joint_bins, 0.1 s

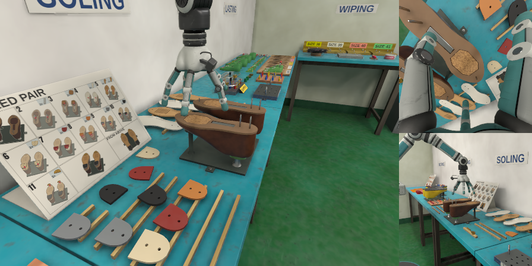R joints 21 34 92 -1 53 -13, 603 -205 995, 0 -1 -100, 99 -13 0, 158, tips 0 -91 147, 111 -36 131, 53 72 147, -52 73 147, -112 -36 130. Torso joints 719. Base. Camera 356 332 1209, 36 -80 -48, -92 -40 -1

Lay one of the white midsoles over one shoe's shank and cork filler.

128 128 128 128 128 128 254 128 128 128 128 128 128 128 128 128 128 128 128 128 128 128 128 129 125 128
